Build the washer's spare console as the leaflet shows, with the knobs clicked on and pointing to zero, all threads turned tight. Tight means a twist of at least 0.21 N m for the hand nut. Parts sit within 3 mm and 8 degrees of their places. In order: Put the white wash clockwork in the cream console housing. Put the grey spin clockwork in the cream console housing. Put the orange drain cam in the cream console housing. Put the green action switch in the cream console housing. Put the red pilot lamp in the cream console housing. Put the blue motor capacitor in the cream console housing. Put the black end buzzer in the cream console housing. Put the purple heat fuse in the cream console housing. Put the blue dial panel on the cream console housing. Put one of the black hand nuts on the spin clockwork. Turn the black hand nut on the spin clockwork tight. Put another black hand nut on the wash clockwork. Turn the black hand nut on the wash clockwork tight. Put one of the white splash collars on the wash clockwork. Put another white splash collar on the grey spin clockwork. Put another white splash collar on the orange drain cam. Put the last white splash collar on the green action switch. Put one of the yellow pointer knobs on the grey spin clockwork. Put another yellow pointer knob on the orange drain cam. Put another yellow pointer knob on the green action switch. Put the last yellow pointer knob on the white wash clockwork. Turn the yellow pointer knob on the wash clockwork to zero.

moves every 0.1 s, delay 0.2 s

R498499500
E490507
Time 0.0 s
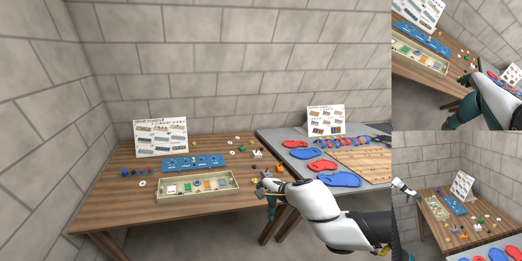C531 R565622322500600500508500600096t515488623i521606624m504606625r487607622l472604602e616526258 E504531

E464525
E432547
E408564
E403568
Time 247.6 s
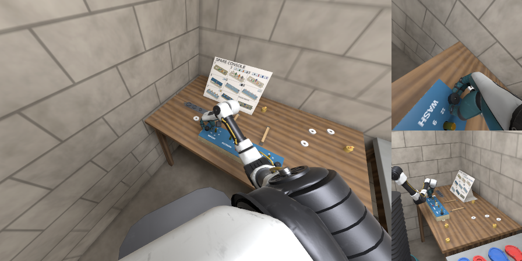C552 R518659379502600501407501536025t515526625i524566626m506565626r490540566l479539559e560621296 E475552

R500499498499526500500t501518495i499492497m500495497r500500497l500500497
R500499498500546500500t501516496i499493498m500496498
R499498498500554500500t502516496i499492498m500495498r500500497l501500497
R498498498500556500500t504518495i498491498m500493498r500500497
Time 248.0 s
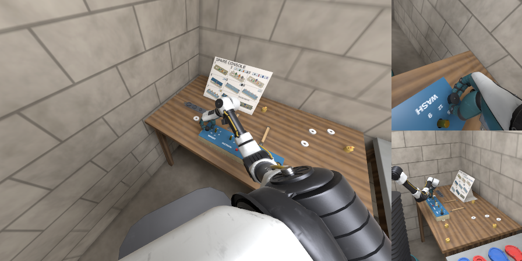C552 R518659378500600500404501529022t514527624i524565625m506563625r490540565l479540558e560619298 E475552

R498498499500555500500t505519494i498490497m500492497l501501498
R498498499501555499500r500500497l500500498
R498498499500555499500l500500498
R498498499500557499500m499492497r500501497l500500498
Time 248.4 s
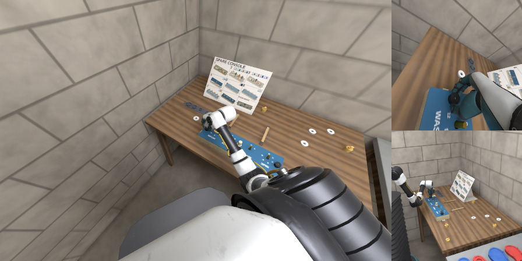C552 R518659379500600499452501588021t513528624i524565625m507564625r490540561l479540555e553628284 E475552

R498498500500559499500
R498498500500560499500
R498498500500561499500r499501498l500501499
R498498500500562499500
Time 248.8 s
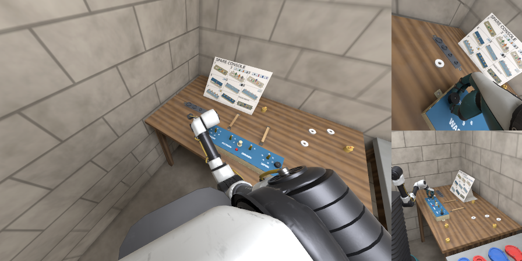C552 R518659379499600499520501598021t513528624i524565625m506564625r490540558l479540553e532630281 E475552

R498498500500563499500
R498498501499562499500t506519494r500502499l500501499
R498497500499549499500t503509498i499495499m500496499r500501500
R499495500500527499500t500499500i500499500m500499500r500499500l500500501
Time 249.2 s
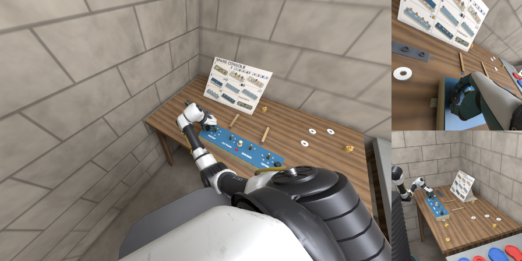C552 R518659379499600500593501537021t513528624i524565625m506564625r490541556l478541552e517623293 E475552

R499495500500508499500t500498500i500502500m500502500l500499501
R499496500500498500500t501496500i500504500m500504500
R499496499500483500500t501497500
R499498499499462500500
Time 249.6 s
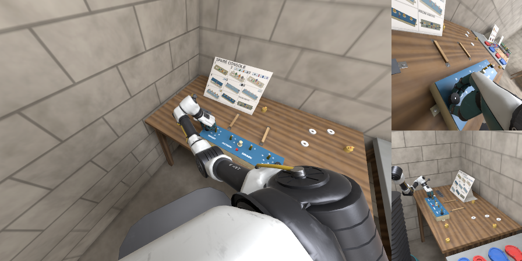C552 R518659378500600500600500493024t512526624i524566626m506565625r490541556l478541552e513615302 E475552

R499499498499447500500
R500498498500440500500r500500501l501500501
R501498498501439500500r500500502
R501498499501440500500t501500500m500501500r500499506l500500503
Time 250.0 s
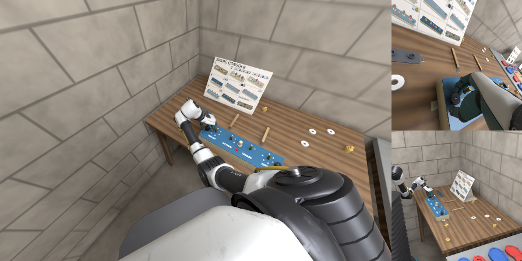C552 R518658379500600499592501539031t513523624i524570626m506569625r490541556l478541552e517622293 E475552

R500499499500441501500l500499503
R499499499500442501500r500500503
R499498500500443501500r500500502l500500502
R499498500500444501500r500500502l500500502
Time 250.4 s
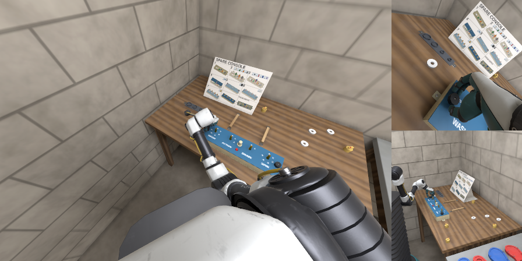C552 R518658379500600499530501596031t514523624i524570626m506570625r490540562l478540555e532630281 E475552

R499498499500445501500t501501500r500500502
R499499499500445501500r500500502l501500502
R499498499499445501500t501505500i500494500m500495500r500500502l501499503
R500499500499446501500l501499502
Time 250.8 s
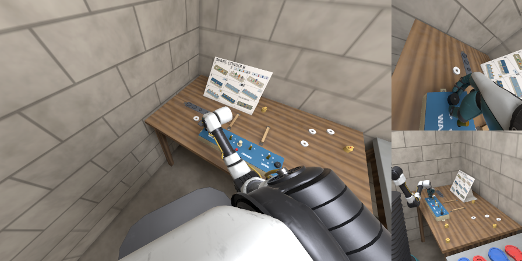C552 R518658379501600500452501588031t514523624i524570626m506570626r490540564l478540557e552628284 E475552

R500499500499447502500t500501500i500494500m500495500
R499498500499462502500t500498500i500499500m500494500
R499498499499483501500t499506499i499496499m500497499
R500499498499512500500t500515497i499493498m500496498r500500497l500500498
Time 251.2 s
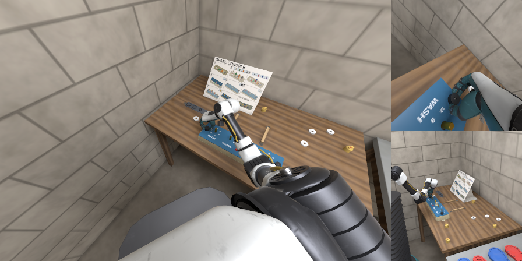C552 R517659379501600501404501528024t516526624i524565626m506566626r490540566l479539559e559620298 E475552

R500499498499538500500t501519495i499492497m500496497l501500497
R500499498500552500500t502516496i499493498r500500497
R499499499501556500500t503516495i499492497m500494497r500500497l501501497
R498499499501555500500t504518495i498490497m500492497r500500497
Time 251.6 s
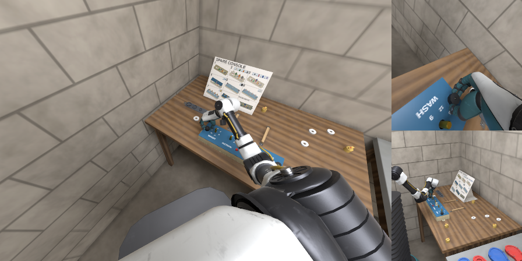C552 R518659378501600499407501537022t514527624i524564626m506564625r490540564l479539558e560620296 E475552

R498498499500554500500r500500497l500500498
R498498500500554500500t505518495r500500497l500500498
R499498500500556499500l500500498
R499498499500558499500
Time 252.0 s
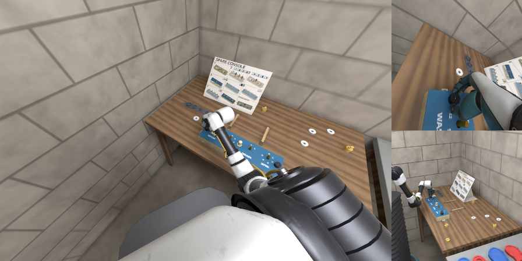C552 R518659379500600499460501592022t513528624i524564625m506565625r490540560l479540555e550629283 E475552

R498498499500560499500t505518495r500501498l500501498
R498499500500561499500
R498498500500562499500
R498498500500563499500t505518495r500501499l500501499
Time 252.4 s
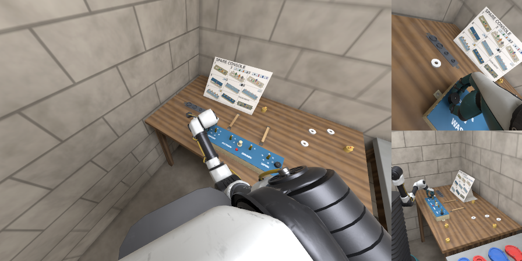C552 R518659379499600499540501591022t514528624i524564625m506564625r490540558l479540552e530630281 E475552

R498498500499562499500
R498498500499558499500
R499497500499538499500t506518495r499502500
hold
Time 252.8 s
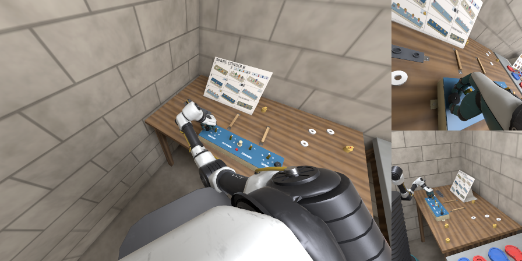C552 R518659379499600500596501527021t514528624i524564625m506564625r490541556l478542551e516621295 E475552

R499497500500503500500
hold
hold
R499496500500501500500t503509498i499495499m500496499
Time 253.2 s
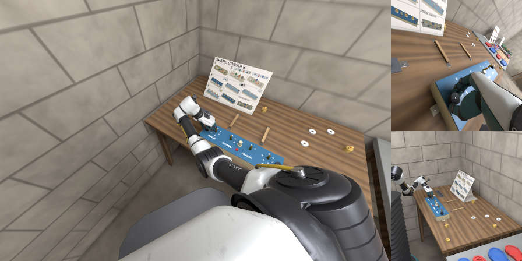C552 R518659378500600500600500494021t514528624i524564625m506564625r490543556l478542551e514615302 E475552

R498495500500502500500t499500500i500499500m500499500
R499496500500500500500t500498500i500502500m500502500
R499496500501493500500t500496500i500504500m500504500
R499497500501474500500
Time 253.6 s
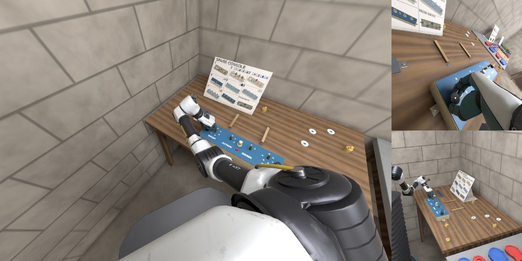C552 R518659378500600500600500493023t514527624i524565626m506565626r490543556l478542551e513615303 E475552

R499498498500456500500
R500499497500447500500i500502500
R500498498500445500500t501500500r500498504l500499501
R500499499500445499500r500499504l501498505
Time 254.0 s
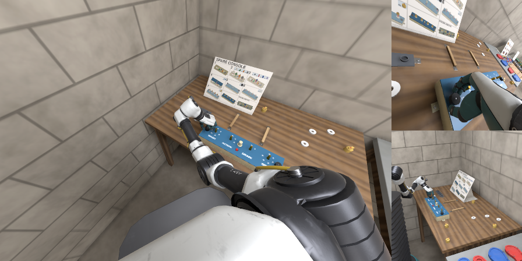C552 R518658379500600500596500527030t514523624i524569626m506569626r490543556l478542551e516621295 E475552

R500499499501444499500r500499503l500499504
R500499499501445500500r501498504l500499503
R499498499500444500500i500499499r500498504l501499504
R499498499500446500500l501499504
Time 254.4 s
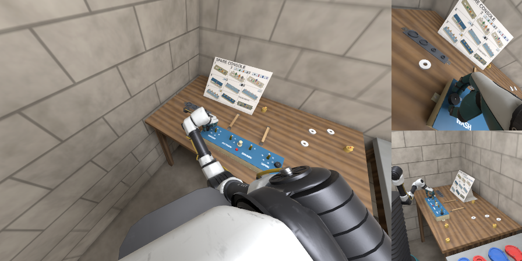C552 R518658379500600500548500588031t515523624i524570626m506569626r490542560l478540554e527629282 E475552

R499498499500446501500m501501500r500500502
R499499499499447501500r500500502l500500502
R500499499499447501500
R500499499499446501500r500501501
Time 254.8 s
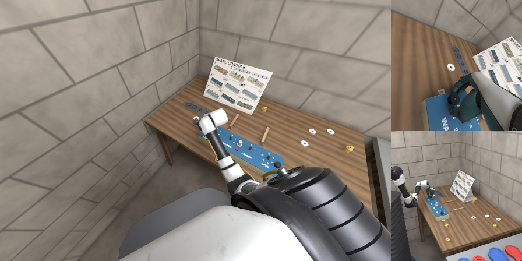C552 R518658379501600501472500596031t515523624i524569625m506569626r490540564l479539559e546630282 E475552

R500498500499445501500t500503500i500498500m500495499
R499498500499445501500t500505500i500496500m500494499
R499499500499446501500
R499499499499461501500t500499500i500496500m500495500
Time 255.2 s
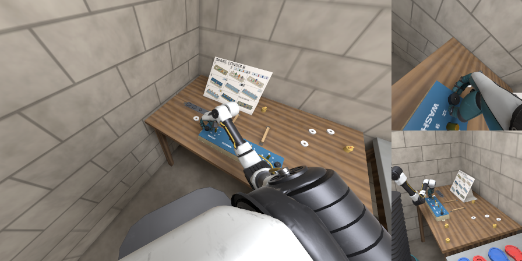C552 R517659379501600501412501548030t515524624i524569625m507569626r490540566l479539560e560622293 E475552

R499499499499481501500t499500500i500501500m500501500
Rt500511497i499497499m499497499r500500499l500500499
R500498498499499500500t501523494i498493498m499494497r500500497l501500497
Rt501519495
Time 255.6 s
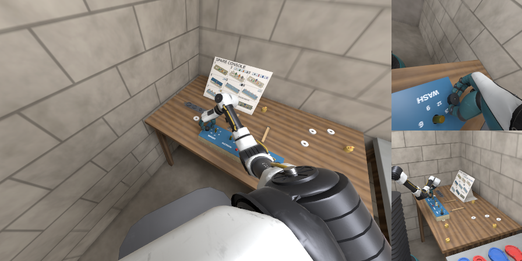C552 R517659378500600501400500495025t515524625i524565625m507564625r490540566l479539560e555616305 E475552

Rt502520494i499492498m500492497r500500497l501501497
Rt502522493i499490497m500490496r500500497l501500497
R498498498500504500500t502527490i499488496m500488495l500500498
R498498498500513500500t503529489i498487496m500487495r500500497l500500498
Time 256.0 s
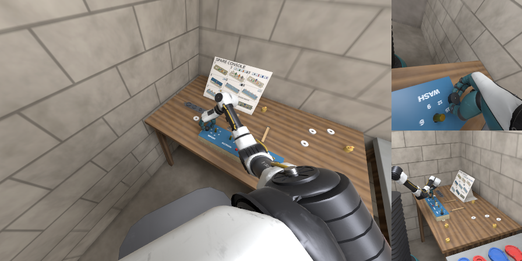C552 R517659379500600500400500494022t515528624i523565625m506564625r490540563l479539557e555615305 E475552

R498498498500522500500t503530489m500488495l500500498
R498498498501526500500r500501497l500501498
R498498499501526500500l500501498
R498498499500526500500
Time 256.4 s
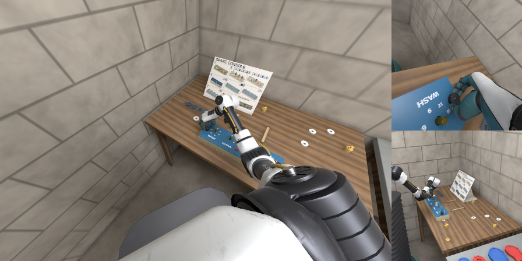C552 R517659378500600500401500511021t514528624i524564625m506564625r490540559l479539554e558617302 E475552

R498498499500526500500t506530488r499501498l500501499
R498498499500526500500
R499498499501526500500
R498498499501526500500m499487494r500502499l500501499
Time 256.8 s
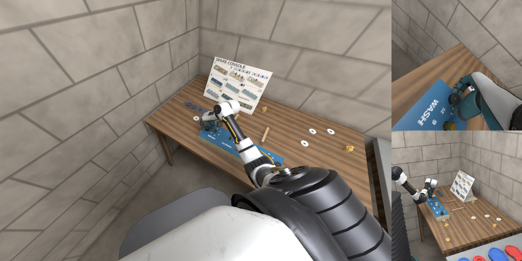C552 R517659379500600500411501546021t513528624i523564625m506564625r490541557l479541552e560622294 E475552

R498498499500526500500
R498498499500526500500
R498498499500526500500
R498498499501526500500t507529489
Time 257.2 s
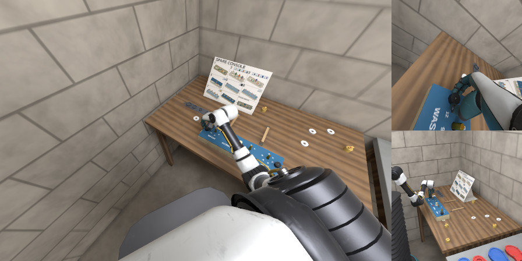C552 R518659379500600500434500575021t513528624i523564625m506564625r490543556l478542551e557626287 E475552

R498498499501527500500
R498498499500527500500
R498498499500526500500
R498498499500526500500
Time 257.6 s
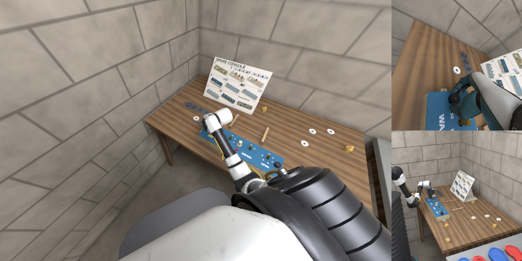C552 R518659378500600500466500594021t513528624i523564625m505564625r490543556l478542551e549630282 E475552

R498498499500526500500
R498498499500526499500
R498498499500526499500
R498498499500526500500
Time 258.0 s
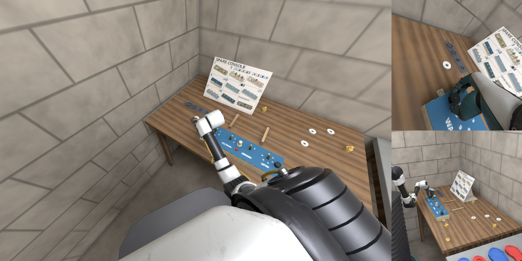C552 R518659378500600500502500600021t514528624i523564625m505564625r490543556l478542551e539631279 E475552

R498498499500527500500
R498498499500526500500
R498498499500526500500
R498498499500526500500
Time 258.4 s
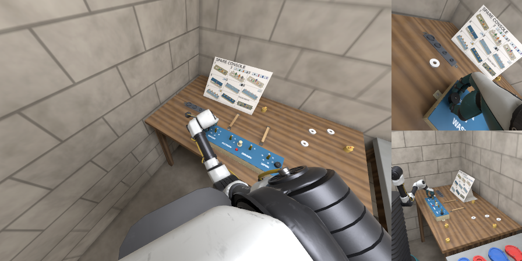C552 R518659378500600500534500594021t514529624i523565625m505564625r490543556l478542551e529630280 E475552

R498498499500526500500t506528489i498486495
R498498499500526500500
R498498499500527500500
R498498499500527500500
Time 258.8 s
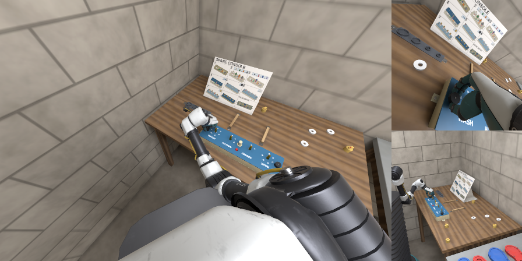C552 R518659378500600500569500572021t515529624i523565625m505564625r490543556l478542551e522628284 E475552

R498498500500526500500
R499498500500526500500
R499498499500526500500
R499498499500526500500
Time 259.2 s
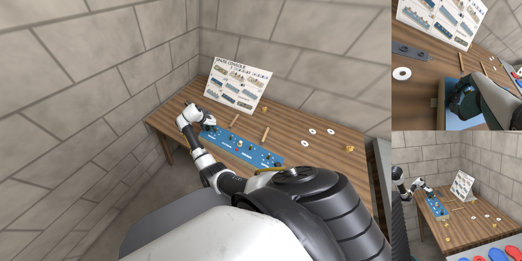C552 R518659378500600500591500542021t515529624i523565625m505564625r490543556l478542551e517623291 E475552

R499497499500522500500
R499497499500513500500
hold
hold
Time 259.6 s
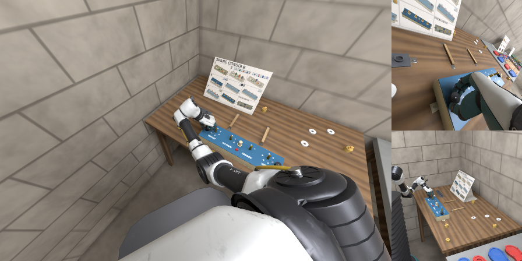C552 R518659378500600500600500509020t515529624i524565625m505564625r490543556l478542551e514618299 E475552

R499496499501502500500t504523492i498487496m500488495
R500495500t502510497i499495498m500495498
R500495500500499500500t500499500i500501500m500501500
R500495500500493500500t501497500i500503500m500503500
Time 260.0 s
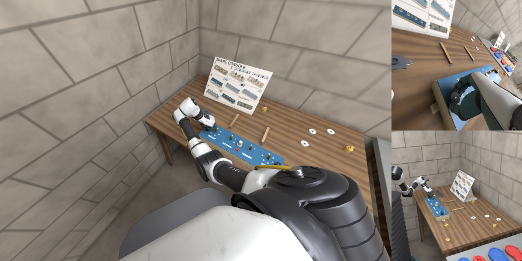C552 R518659378500600500600500504020t514529624i524565625m505564625r490543556l478542551e514617300 E475552

R499496499501476501500t501497500i500504500m500503500
R499498498500458501500i500503500
R500499498500448500500i500499500
R501499499501447499500t500504500i500497500m501496500r500497510l501497509
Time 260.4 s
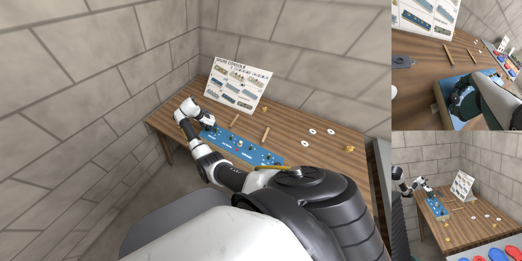C552 R518658379500600500598500518027t514526624i524568625m505568625r490543556l478542551e515619297 E475552

R500500499501448499500
R499500499501451500500i500497500m501495500r500498508
R500500499501467500500t500498501i500497501m501500500
R500500499500485500500t500499500i500497501m500501500
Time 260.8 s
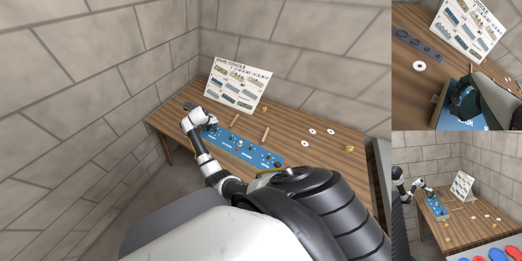C552 R518658379500600500559500580025t515527624i524567625m506566625r490540563l479539557e525628283 E475552

Rt500506499i499499500m500497499
Rt501517496i499494498m499491497r500500498l500500498
Rt501519495i499493497m500490497r500500497l501500497
Rt502520494i499491497m500489496r500500497
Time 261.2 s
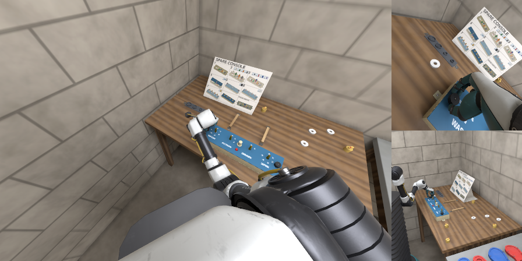C552 R518659379500600500532500595025t515526625i524565626m506566626r490540566l479539560e531630280 E475552

R499499499t502521493r500500497l501501497
R499499499r500500497
Rm499489495l500500498
Rr500500497l500500498
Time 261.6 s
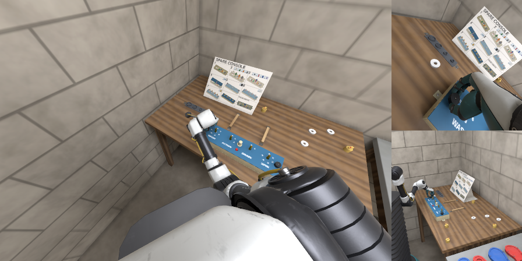C552 R518659379500600500532500595021t515528624i524564625m506565625r490540562l479539556e531630280 E475552

hold
R499499500m500489496r500501497l500501498
hold
Rt503522493i498491497m500488496l500501498
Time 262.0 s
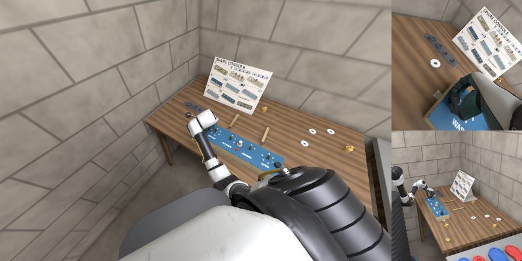C552 R518659379500600500532500595021t515528624i524564625m506565625r490540559l479540553e531630280 E475552

Rt503525491i498489496m500487494r500501499
Rt503528490i498488496m500485494l500501499
Rt504529489i498487496r499501499
R499499500500502500500m499485494r499501499
R499500499500507500500r500502499
R500500499500511500500
R500500499500513500500
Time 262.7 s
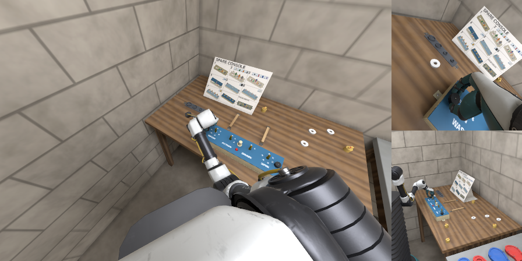C552 R518659379500600500533500594021t515528624i523564625m506564625r490542556l478542551e530630281 E475552

R500500499500513500500
R500500499500513500500
R500500499500512499500
R500500499500508499500
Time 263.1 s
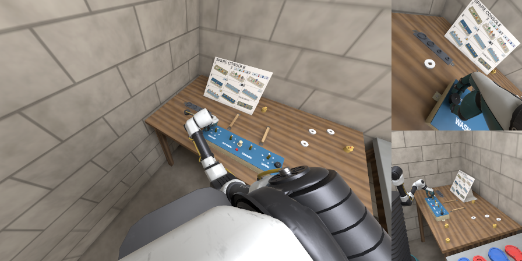C552 R518659379499600500547500588020t513529624i523564625m506565625r490543556l478542551e527629282 E475552

R500500499500506500500
R501500498500505500500t508529489m500484493
R501500498500505500500
R500500498499505500500
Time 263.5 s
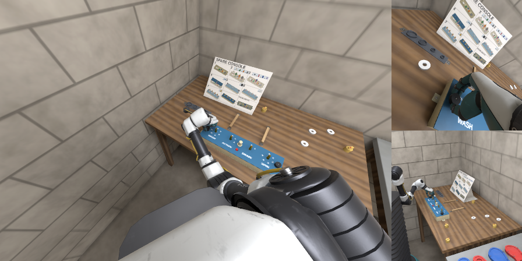C552 R518659379500600501559500581020t512529624i524563625m506565625r490543556l478542551e525629283 E475552

R500500499499505500500
R500500499500504499500
R500500498500504499500t509530488i498489496
R500500498500505500500
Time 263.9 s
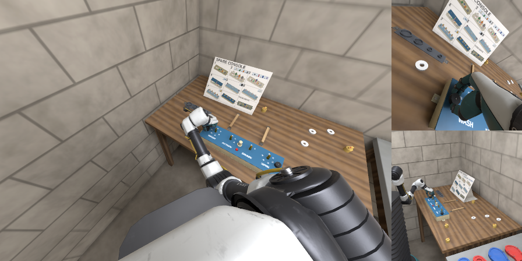C552 R518659379499600500564500577020t512528624i524563625m506565625r490543556l478542551e524628284 E475552

R500500498500505500500
R500500498500505500500
R500500499500505500500t510529489
R500500499499505500500
